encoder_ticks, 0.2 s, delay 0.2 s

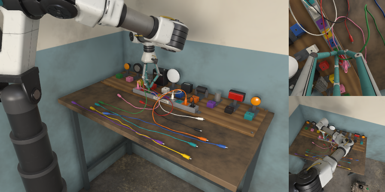R joints 51 53 -67 92 67 -82 -56, 568 -372 77, 0 0 -100, -3 100 0, 1, tips 0 -6 199, 6 4 200, -7 3 200. Torso joints 496. Base. Camera -589 -516 608, 88 13 -46, 14 -99 -1
2629,2655,1286,3094,2811,1120,1409,1,0,-6,199,6,4,200,-7,3,200,496,0,0,2048

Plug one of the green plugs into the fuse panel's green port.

2638,2665,1292,3117,2820,1101,1418,27,0,-19,199,18,11,199,-18,11,199,496,0,0,2048
